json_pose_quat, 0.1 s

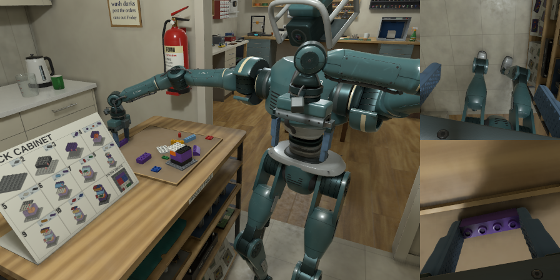R 317 -746 27, 0 0 -100, -95 -30 0, 62. L 393 140 302, 0 0 -100, 0 -100 0, 110. Base. Camera 989 372 613, -69 -58 -43, -64 77 -1
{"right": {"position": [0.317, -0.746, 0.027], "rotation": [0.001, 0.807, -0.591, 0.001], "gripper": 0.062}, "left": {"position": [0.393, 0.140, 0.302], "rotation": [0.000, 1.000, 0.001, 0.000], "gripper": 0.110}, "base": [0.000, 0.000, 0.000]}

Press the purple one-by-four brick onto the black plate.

{"right": {"position": [0.315, -0.731, 0.045], "rotation": [0.002, 0.804, -0.595, -0.001], "gripper": 0.052}}
